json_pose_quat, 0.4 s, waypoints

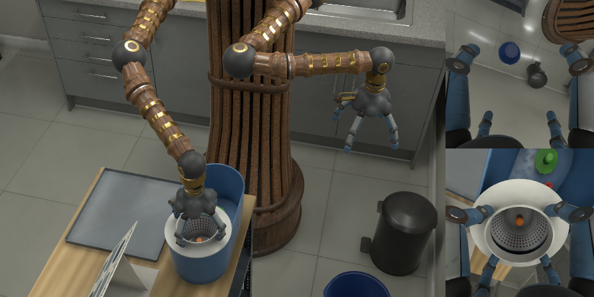R 825 -4 203, 0 0 -100, 36 93 0, 138, tips 0 -80 179, 79 -2 179, 1 78 178, -79 -2 179. L 444 481 348, 2 -1 -100, -47 -89 0, 195, tips 0 110 179, 110 0 179, 0 -110 179, -110 0 179. Base. Camera 1844 336 1638, -68 -17 -71, -21 98 -3
{"right": {"position": [0.825, -0.004, 0.203], "rotation": [0.000, 0.185, 0.983, 0.000], "gripper": 0.138, "thumb": [0.000, -0.080, 0.179], "index": [0.079, -0.002, 0.179], "middle": [0.001, 0.078, 0.178], "ring": [-0.079, -0.002, 0.179]}, "left": {"position": [0.444, 0.481, 0.348], "rotation": [0.002, 0.971, -0.239, 0.010], "gripper": 0.195, "thumb": [0.000, 0.110, 0.179], "index": [0.110, 0.000, 0.179], "middle": [0.000, -0.110, 0.179], "ring": [-0.110, 0.000, 0.179]}, "base": [0.000, 0.000, 0.000]}

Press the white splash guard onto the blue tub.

{"right": {"position": [0.825, -0.004, 0.224], "rotation": [0.001, 0.185, 0.983, 0.000], "gripper": 0.171, "thumb": [0.000, -0.096, 0.179], "index": [0.095, -0.001, 0.179], "middle": [0.000, 0.095, 0.178], "ring": [-0.095, -0.001, 0.179]}}
